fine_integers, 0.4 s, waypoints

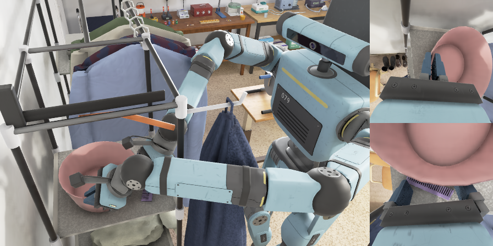R 747 173 32, 50 10 -86, 21 -98 0, 94. L 893 253 83, 63 -34 -69, -22 -94 26, 7. Camera 837 788 709, -25 -75 -62, -95 30 2
74683,17259,3165,-29639,-3136,-8174,9400,89296,25305,8345,26199,-1593,10116,655

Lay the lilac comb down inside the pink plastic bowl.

74671,17363,1715,-29647,-3134,-8166,9400,89295,25300,8349,26168,-1574,10107,0
